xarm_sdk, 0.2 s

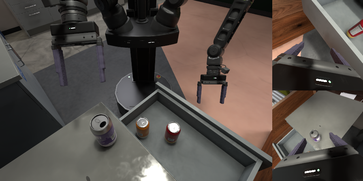R 694 -142 463, 65 8 -76, 13 -99 0, 96. L 483 378 92, 59 -1 -81, 0 -100 0, 110. Camera 967 33 729, -66 -7 -75, -5 100 -5
right.set_servo_cartesian([694.0, -142.0, 463.3, 179.9, -40.9, 7.5])
right.set_gripper_position(741)
left.set_servo_cartesian([483.4, 377.9, 92.5, 179.7, -36.1, 0.0])
left.set_gripper_position(850)

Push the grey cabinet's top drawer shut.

right.set_servo_cartesian([694.0, -142.0, 463.4, 179.9, -40.9, 7.5])
left.set_servo_cartesian([498.7, 363.6, 93.4, 180.2, -36.0, -0.3])
left.set_gripper_position(742)
